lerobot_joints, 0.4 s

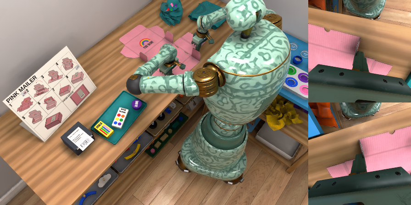R joints 76 44 -89 118 99 -94 100, 398 -144 60, -1 11 -99, -6 99 11, 0. L joints 79 39 -94 120 97 -93 113, 384 116 60, 0 -11 -99, -5 99 -11, 0. Torso joints 300. Base. Camera -286 890 1341, 39 -38 -84, -69 -72 0
{"right_j1.pos": 75.8, "right_j2.pos": 43.9, "right_j3.pos": -89.0, "right_j4.pos": 118.4, "right_j5.pos": 98.6, "right_j6.pos": -94.3, "right_j7.pos": 100.1, "right_grip.pos": 0, "left_j1.pos": 78.9, "left_j2.pos": 39.5, "left_j3.pos": -93.8, "left_j4.pos": 120.0, "left_j5.pos": 96.8, "left_j6.pos": -92.7, "left_j7.pos": 112.8, "left_grip.pos": 0, "t1.pos": 300.1, "forward.pos": 0.0, "left.pos": 0.0, "turn_left.pos": 0.0}

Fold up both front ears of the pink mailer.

{"right_j1.pos": 77.5, "right_j2.pos": 32.4, "right_j3.pos": -94.0, "right_j4.pos": 113.5, "right_j5.pos": 97.9, "right_j6.pos": -100.3, "right_j7.pos": 110.8, "right_grip.pos": 0, "left_j1.pos": 80.3, "left_j2.pos": 27.4, "left_j3.pos": -97.8, "left_j4.pos": 112.5, "left_j5.pos": 98.4, "left_j6.pos": -98.0, "left_j7.pos": 120.7, "left_grip.pos": 0, "t1.pos": 300.0, "forward.pos": -0.1, "left.pos": 0.2, "turn_left.pos": 0.0}
